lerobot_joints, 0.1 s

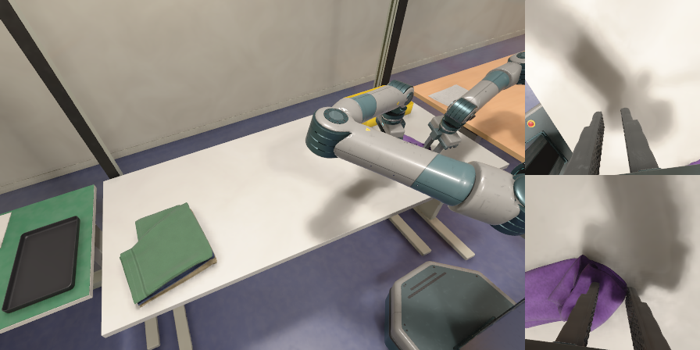R joints 85 31 -100 129 -114 89 26, 495 -117 20, 24 -7 -97, -93 26 -25, 37. L joints 107 41 -104 123 -81 81 -35, 494 171 142, 0 0 -100, 90 -44 0, 24. Torso joints 639. Base. Camera -36 863 886, 65 -26 -71, -46 -88 -9
{"right_j1.pos": 85.3, "right_j2.pos": 31.3, "right_j3.pos": -99.8, "right_j4.pos": 129.4, "right_j5.pos": -114.1, "right_j6.pos": 89.3, "right_j7.pos": 25.8, "right_grip.pos": 29, "left_j1.pos": 107.4, "left_j2.pos": 40.6, "left_j3.pos": -104.0, "left_j4.pos": 123.4, "left_j5.pos": -80.5, "left_j6.pos": 80.8, "left_j7.pos": -35.4, "left_grip.pos": 19, "t1.pos": 639.0, "forward.pos": 0.0, "left.pos": 0.0, "turn_left.pos": 0.0}

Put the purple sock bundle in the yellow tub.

{"right_j1.pos": 85.1, "right_j2.pos": 30.5, "right_j3.pos": -101.3, "right_j4.pos": 131.0, "right_j5.pos": -119.1, "right_j6.pos": 91.3, "right_j7.pos": 28.4, "right_grip.pos": 26, "left_j1.pos": 107.4, "left_j2.pos": 40.5, "left_j3.pos": -104.0, "left_j4.pos": 123.3, "left_j5.pos": -80.5, "left_j6.pos": 80.8, "left_j7.pos": -35.4, "left_grip.pos": 19, "t1.pos": 638.8, "forward.pos": 0.0, "left.pos": 0.1, "turn_left.pos": 0.0}
